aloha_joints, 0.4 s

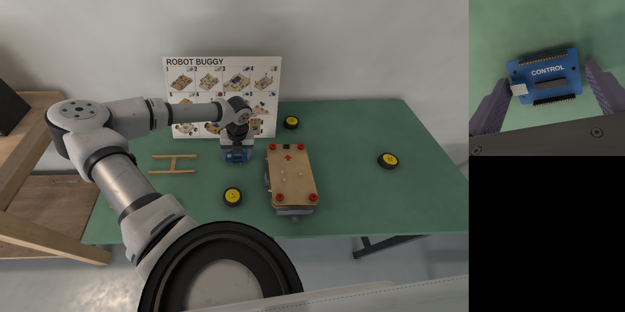R joints -44 98 109 114 91 70 118, 679 -74 19, 0 1 -100, -11 -99 -1, 79. Torso joints 652. Base. Head -7 54. Camera 242 -9 634, 58 -7 -81, -13 -99 0
[-0.768, 1.704, 1.905, 1.983, 1.587, 1.217, 2.057, 0.71, 0.652, 0.000, 0.000, 0.000, -0.128, 0.948]

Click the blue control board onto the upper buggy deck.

[-0.768, 1.704, 1.905, 1.983, 1.587, 1.217, 2.057, 0.53, 0.652, 0.000, 0.000, 0.000, -0.128, 0.948]
